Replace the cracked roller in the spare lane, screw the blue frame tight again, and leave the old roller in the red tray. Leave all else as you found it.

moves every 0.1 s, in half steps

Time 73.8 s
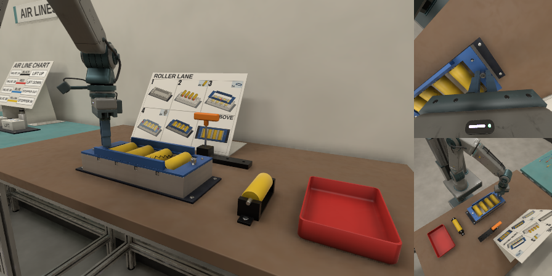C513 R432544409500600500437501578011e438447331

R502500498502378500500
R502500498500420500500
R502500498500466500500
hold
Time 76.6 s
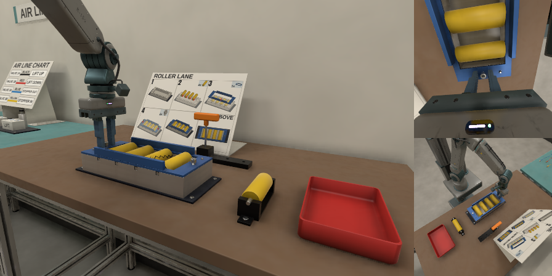C513 R432544409500600500442500418022e426446331

R498500500500622500500
R500500500500580500500
R500500500500534500500
hold
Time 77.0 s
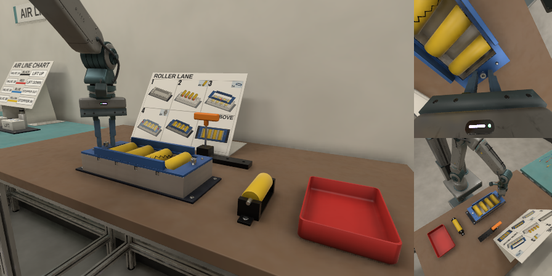C513 R432544409500600500411500454022e425446331

hold
hold
R500500500500450500477
R500500500500400500500
R500498500500372500500
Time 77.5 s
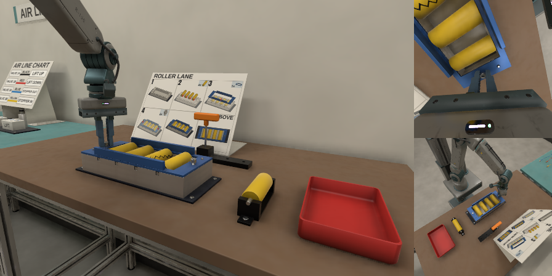C513 R432544409500600500430500428011e425446331

R500498500500370500500
R500498500500370500500
R500498500500370500500
R500498500500370500500
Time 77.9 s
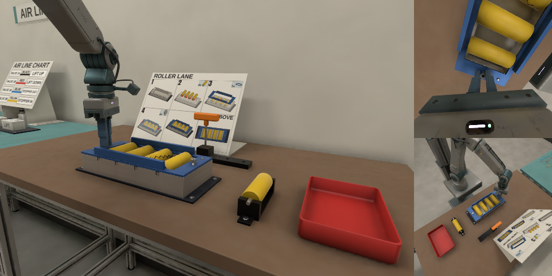C513 R432544409500600500512500401011e428446331

R500498500500370500500
R502498500500370500500
R502500500500370500500
R502498500500370500500
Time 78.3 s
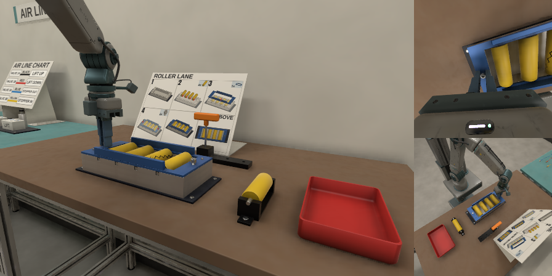C513 R432544409500600500585500448011e430446331

R500498500500370500500
R500498500500370500500
R500498500500370502500
R500498500500370502500
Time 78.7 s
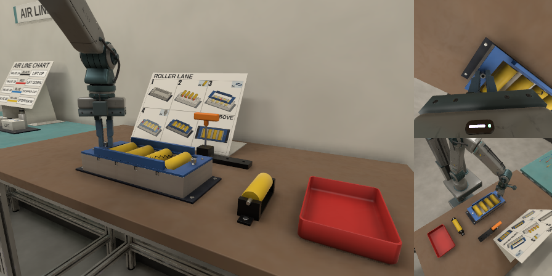C513 R432544409500600500594500534011e432446331

R502498500500370500500
R502498500500370500500
R502498500500370500500
R502498500502370500500
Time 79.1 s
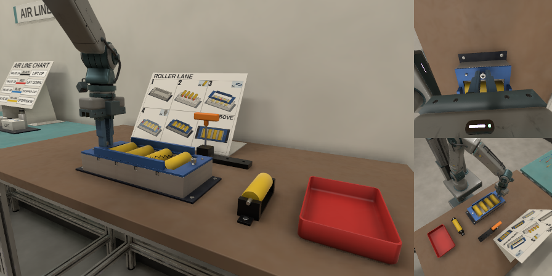C513 R432544409500600499533501595011e435446331

R502498500502370500500
R502498500500370500500
R502498500500370500500
R500500500500370500500
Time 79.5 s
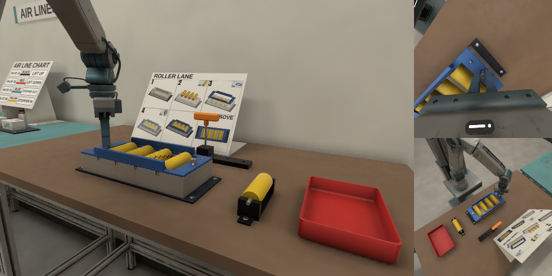C513 R432544409500600499447501584011e438446331

R500500500502378500500
R500498500502420500500
R500496500500466500500
hold
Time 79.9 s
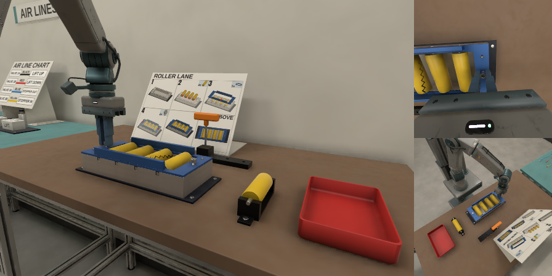C513 R432543409501600500409500541011e440447330

hold
hold
R500500500500500502514
hold
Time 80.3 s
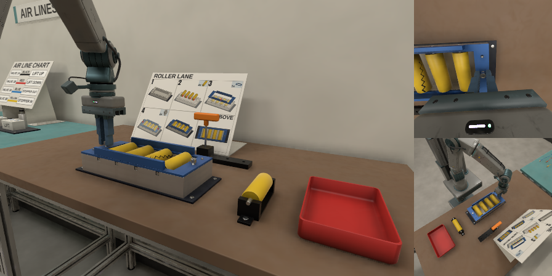C513 R432543409500600500409500541025e440447330

R502500500500500500500
hold
R500492498500508500500
R500480498500522500500
R504466494500546500500
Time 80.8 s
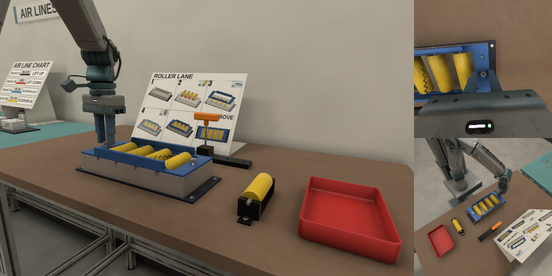C513 R432542409500600500412500547025e440446330

R509456489500572500500
R527462468500592500500
R547476441500602500500
R564492421498604500500
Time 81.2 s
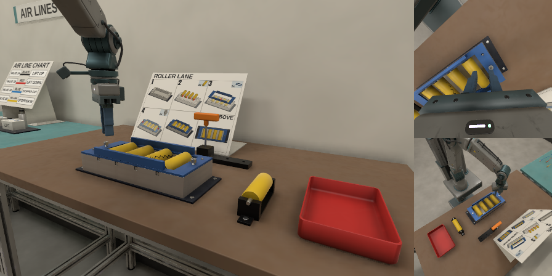C513 R437535403500600500451500587025e435443321

R571498413498606500500
R571502411498604500500
R569504413500602500500
R556514428498582500500
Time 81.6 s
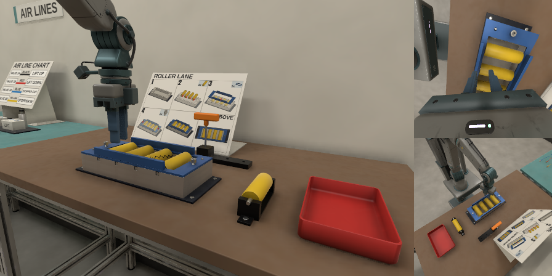C513 R451535385500600500521500598025e430441308

R536534455498552500500
R518544479498524500500
R507544492
R502530498500502498500
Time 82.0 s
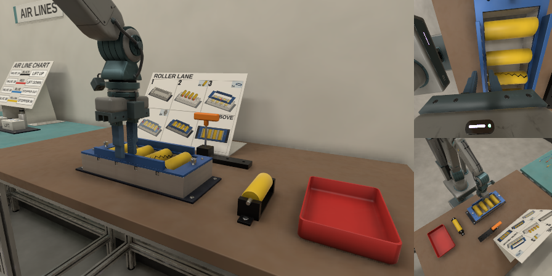C513 R456542379499600500545500589025e430441307

hold
hold
hold
hold
